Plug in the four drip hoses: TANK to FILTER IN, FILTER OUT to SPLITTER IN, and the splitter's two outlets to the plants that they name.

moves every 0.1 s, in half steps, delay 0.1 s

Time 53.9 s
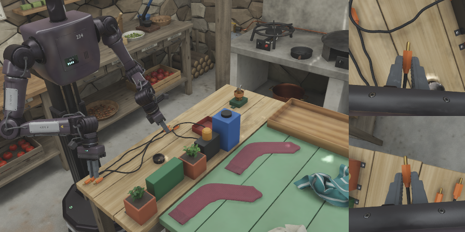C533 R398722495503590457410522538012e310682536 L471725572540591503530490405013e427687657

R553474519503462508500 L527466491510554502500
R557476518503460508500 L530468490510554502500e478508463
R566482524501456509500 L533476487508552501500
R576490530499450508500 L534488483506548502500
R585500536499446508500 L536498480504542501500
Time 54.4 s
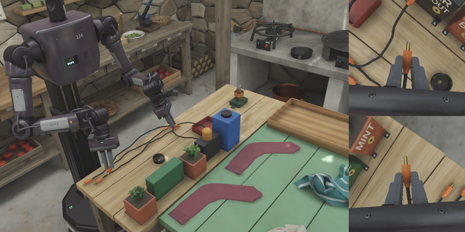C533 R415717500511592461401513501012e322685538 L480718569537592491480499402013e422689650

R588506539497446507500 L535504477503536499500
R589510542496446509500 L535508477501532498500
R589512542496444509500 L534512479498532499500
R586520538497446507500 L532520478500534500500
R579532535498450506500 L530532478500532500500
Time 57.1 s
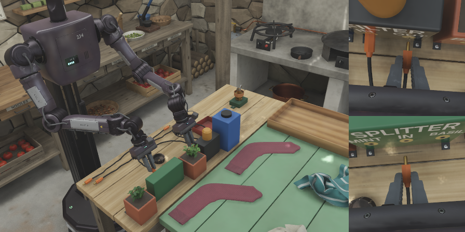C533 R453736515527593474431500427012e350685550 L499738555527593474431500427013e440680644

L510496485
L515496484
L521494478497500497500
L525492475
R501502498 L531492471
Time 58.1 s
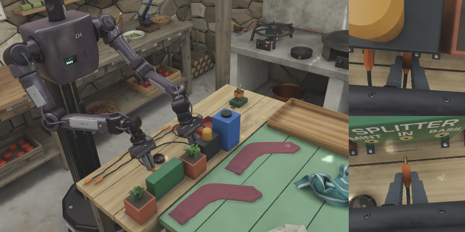C533 R453736516528593474431500427012e350685550 L503738551525594477431501428013e443676636

L501496496493498495500
L495496502495500496500
L495496502
hold
hold
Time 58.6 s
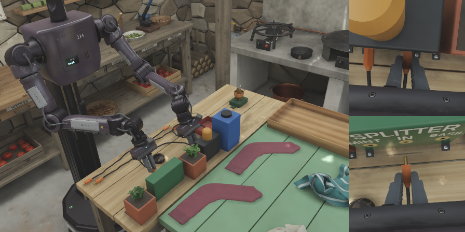C533 R454737514527593474431500428012e350685549 L503738551526593475431500428013e442678639

hold
R501500492 L496496500499500497517
R507504483 L496496499
R511502483
R513500484 L498496499
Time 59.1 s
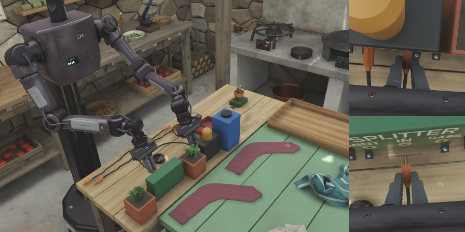C533 R454737513527593474431500427012e351684549 L503738551527593475431500427017e442678640

R513498484
R512500485
R514498486
R514496486498500499500 L497496503
R518494481 L493486506
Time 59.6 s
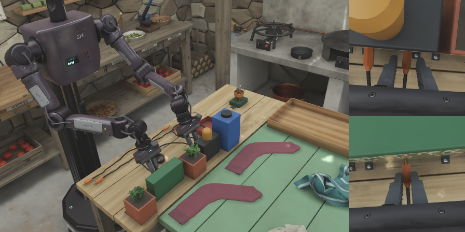C533 R458738509527593475431500427012e356682548 L503738551528593474431500427030e442678640

R521492478497500497500 L490474509
R525490474 L484462513499496502500e493506506
R529490471 L479454520499492502500
R525490474495500491500 L479450531500484500500
R525490475 L478458539502476501500
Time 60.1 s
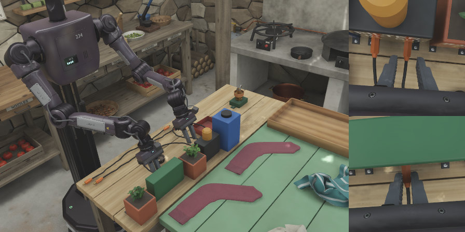C533 R460738507524594476431499427012e361679547 L499729555528592474433499425030e439680642

R516492482 L479464541502472501500
R507494492495500491500 L479470543502470501500
R498496499 L479470543500468500500
R493496506 L476470544500470500500
R493496508498500495500 L478472541500474500500
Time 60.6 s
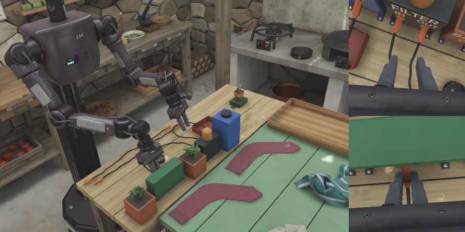C533 R460738507525593475431499427012e359680547 L494719567534592482455500411030e427687645

L481478531500480500500
L489486517
L493494506
hold
hold
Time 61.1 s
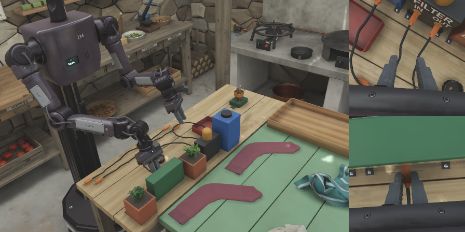C533 R460738507527593474431500428012e357681547 L491715573536592487468499405030e421689646

hold
hold
L495496502
L494496504
hold
hold
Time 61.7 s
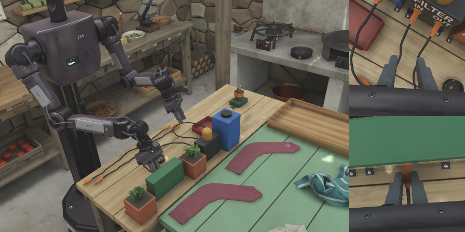C533 R460738507528593474431500428012e357681547 L490715573536593488468500405030e420689646

hold
R497496503
R497496503500500500500
hold
hold
R497498501
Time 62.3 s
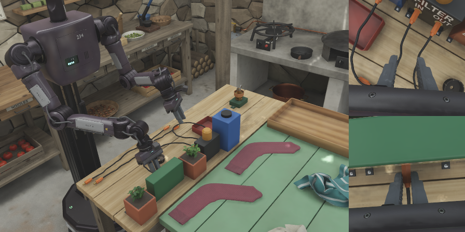C533 R460738507527593474431500428012e357681547 L490715573536592487468500405030e421689646

hold
hold
hold
R497498501500500500517
hold
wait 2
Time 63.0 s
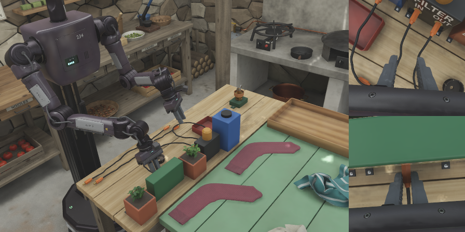C533 R460738507527593474431500428012e358681547 L490715573536592487468500405030e421689646

hold
hold
R496494500 L497498501500498500500
R490480509 L493500502498494499500
R481464516500502500500 L487504501496488499500
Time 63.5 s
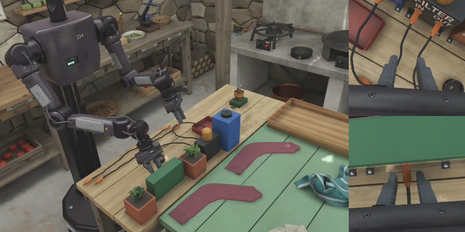C533 R460737508527593474431500428029e358681547 L490715573536592488469499405030e421689646

R467450519504512500500 L477508504496480500500
R457446515507524498500 L470510505493472502500
R449460510512538498500 L468510505491468501500
R446478507514548497500 L468510505492468499500
R447486505514550497500 L470512505494470500500
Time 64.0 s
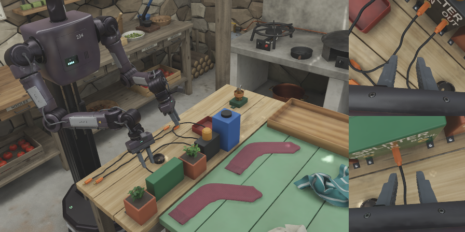C533 R449726512523594475417505445029e351684549 L483717574538592491493493401030e421689652

R447488505514550497500 L470512505493472502500
R445490504514552497500 L468512505493470502500
R441492507512552496500 L465510506492470499500
R437494514506550496500 L460510508492470499500
R430498520500550496500 L456512515493468497500
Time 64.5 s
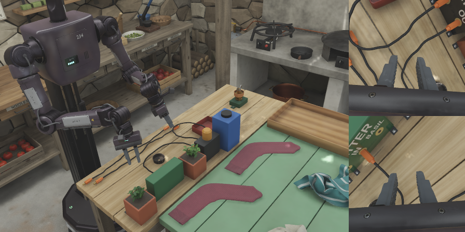C533 R434723513515596477401513492029e343687550 L475721576540591496521486403030e422688659

R423504526493552495500 L452512518491466496500
R420508529488550493500 L449514521491466496500
R418512532487550495500 L447514520491466494500
R416512533487550495500 L445512519491466494500
R417510532487550495500 L447512520491466496500
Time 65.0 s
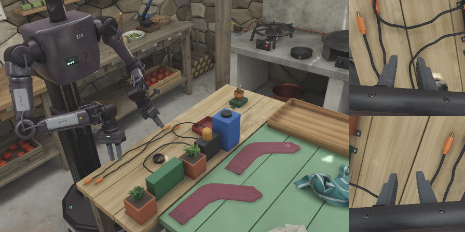C533 R413725522506593464410521537029e325684535 L461725581544590502550477416030e427685668

R421510531487550495500 L449512521493468497500e510494506
R433508527489540496500 L457510517493472495500e508496501
R451504520493528497500 L470508512495480496500e507498498
R476500512496516499500 L484504507498490499500e503500499
hold
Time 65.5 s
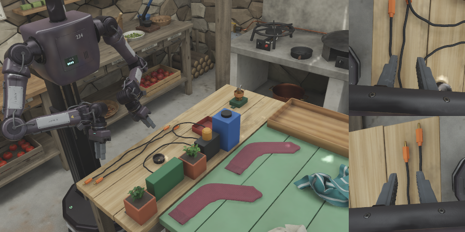C533 R395727528495589454430529565029e320673519 L450728585546588508568470433030e431683671

hold
hold
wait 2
L500498500
L501500498
hold
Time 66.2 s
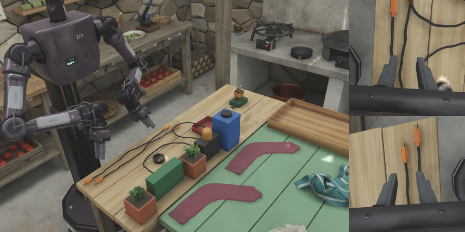C533 R395727529494589454430529565029e320673519 L450728585546588508568471433030e431683670

hold
R496502499
R495518485503502503500
R495536470506502507500
R495554457512502513500
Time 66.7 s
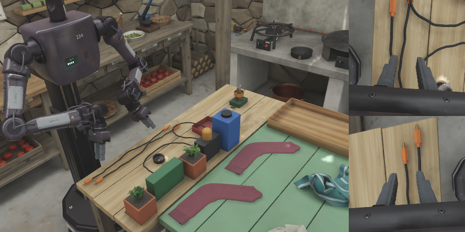C533 R395729527493589455430528566029e319674520 L450728585546588508568471433030e431683670

R493564452515502517500
R491562462514502514500
R491550475511500511500
R493534486506500507500
R495520491
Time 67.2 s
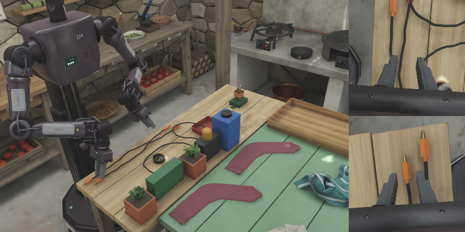C533 R393745516481592467429510569029e319684535 L451728585546588508568471433030e431683670

R497510497
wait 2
R497500501500500500471
hold
L497498501
hold
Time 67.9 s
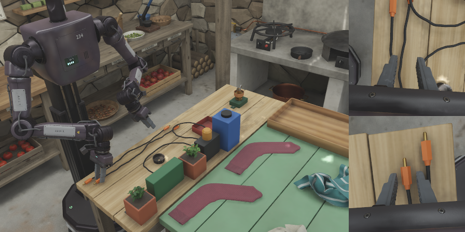C533 R393748515480592467429509570029e319685538 L451728585546588508568471433030e431683670

hold
hold
R500498500
hold
hold
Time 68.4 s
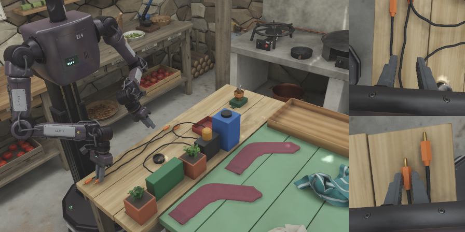C533 R393748515480592467429509570014e319685538 L450728585546588508568471433030e431683670

hold
R490492492
R478486479
R466482465
R457482457
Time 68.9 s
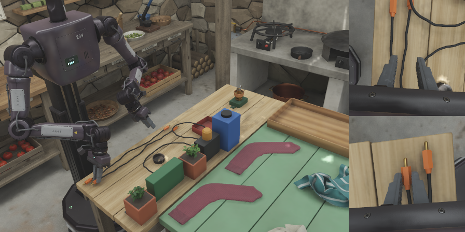C533 R390746512480592467429509570014e317684537 L450728585546588508568471433030e431683670

R449486450
R446492446
R456494455
R468496468
R482498484
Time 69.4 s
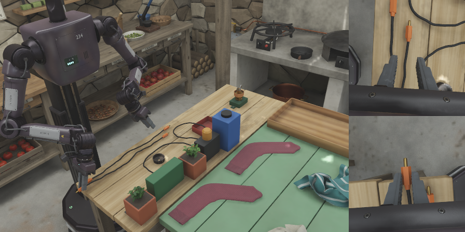C533 R377743499480592468429509570014e307684540 L450728585546588508568471433030e431683670

hold
R500498500
hold
R499498502 L501502503
L515516506501496503500
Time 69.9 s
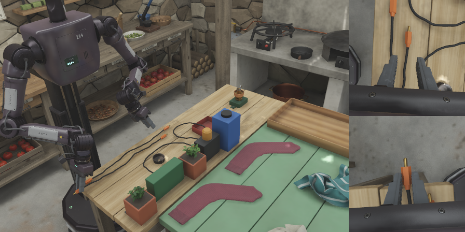C533 R376743497480592467429509570014e306684541 L450728585546588508568471433030e431683670

L531534508505494509500
L541552510511494515500
L543562511515494517500
L534558511513496516500
L524546510508500512500
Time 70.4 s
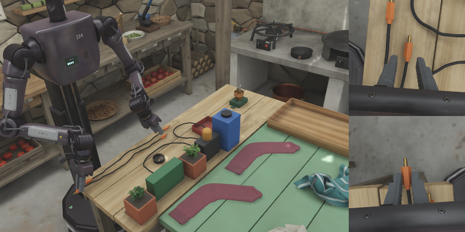C533 R376743497480592467429509570014e306684540 L460741587535592519574485435030e426686666

L512532509504500506500
L506520507502500501500
hold
L501502503
hold
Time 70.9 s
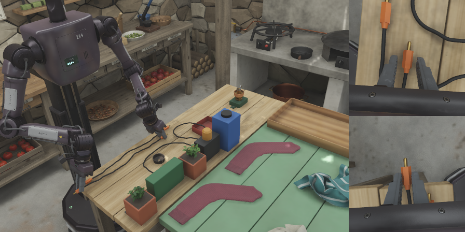C533 R376743497480592467429509570014e306684540 L463747588531592522575490434030e424687663

L499498502500500500470
hold
hold
hold
hold
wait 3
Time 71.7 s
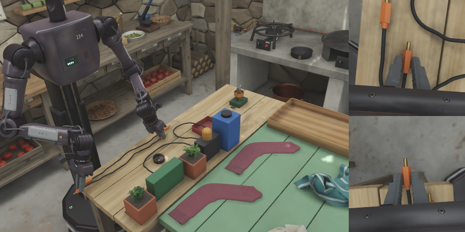C533 R376743497480592467429509570014e306684540 L463747588531592522575491434015e424687663

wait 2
R502482507495500496500 L494484498496500494500
R507462516491498490500 L488464493491500490500
R512444520486494486500 L482444486488504487500
R518434520486488486500 L478432479486512486500
R533436504492474493500 L488430459493528491500
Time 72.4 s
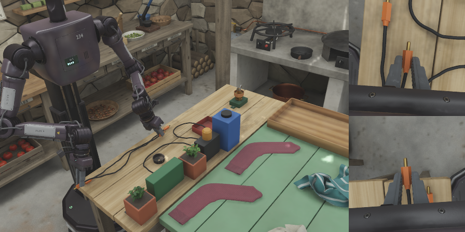C533 R378736500486591461428518567014e301680535 L460740586538591516573482434014e427686667

R546446488497458501500 L502434441501544498500
R554456478502448505500 L509442433506552502500
R553462476503446508500 L511448433507554503500
R550466477503446510500 L510454435509554504500
R550468477503446510500 L510458435509554504500
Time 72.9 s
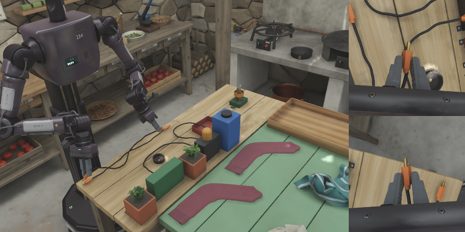C533 R390722497503591458408519534014e304682537 L461723571543590500541481411014e428687659

R553478480501446509500 L507472432509554504500
R556492483499446508500 L504486429508554501500
R560502485497446507500 L501498425507554498500
R562506486496448509500 L500506423508554497500
R561508487496448509500 L500510423510554497500
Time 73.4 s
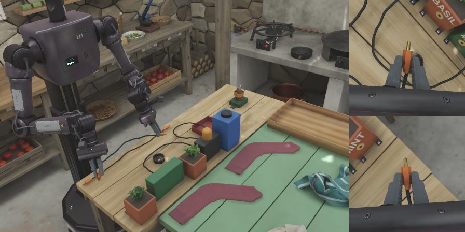C533 R405718490515592463402510484014e319689548 L463717551537592487491490401014e425687643

R559510487496446509500 L500512425510554497500e525474437
R559520487496446509500 L497520426507554498500e532468440
R556530488497450507500 L498530428507552498500e538464448
R542550491499462504500 L500550446504540500500
R527564496499474502500 L502564467500526500500
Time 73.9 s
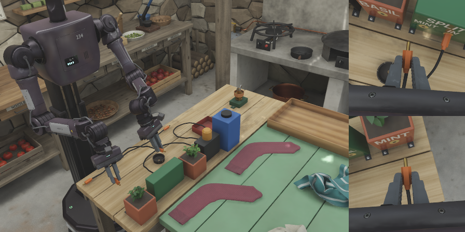C533 R422724486524593471421500438014e335689553 L463723529531593478443499418014e433680627

R513560499498484499500 L502560484498516499500
R507544498498492499500 L501544492498508499500
R502522501500496500500 L501524498
R500504500 L501508503500500500500
hold
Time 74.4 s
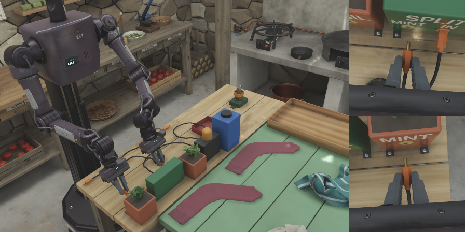C533 R427737485527593474432500427014e339689554 L463737523527593474431500427014e438676625

hold
L507500498500500500500
L514502491
L516502487500502500500
L516500487
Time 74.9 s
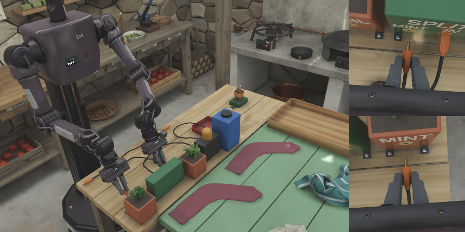C533 R427737485527593474431500427014e339689554 L465738522527593474431500427014e438675623

L513498488
L513498488
L515498489
L517496485
L521494480
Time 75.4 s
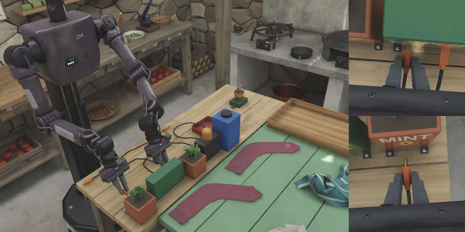C533 R427737485527593474431500427014e339689554 L469738519527593474431500428014e439672618

L525492475497498497500
L529490471
L531490469493500495500
L528490472491500494500
L527490476
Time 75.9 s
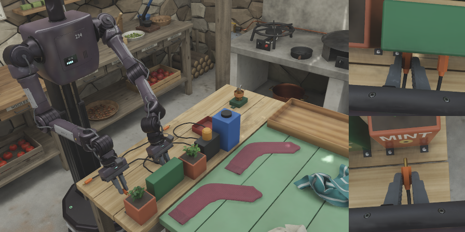C533 R426737485527593474431500427014e340689554 L471738517525594477430501428015e439668613

L517492485
L507494492491498494500
L500496500
L493496506
L493496508
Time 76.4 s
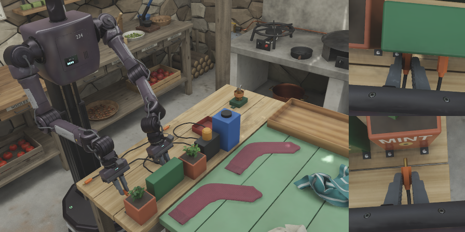C533 R427738484527593474431500427014e340689554 L471738517526593476431501428014e439670615

L493496506498500499500
L493496506
hold
R499498502 L493496506500500500516
R504500495
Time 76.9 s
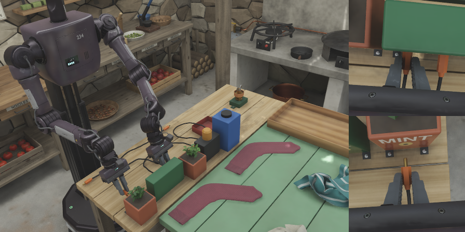C533 R427738485527593474431500427014e339689554 L471738517527593474431500428014e439671617

R508502490 L494498504
R510500487
R511500487 L499496504
R514500486501502498500
R516500487
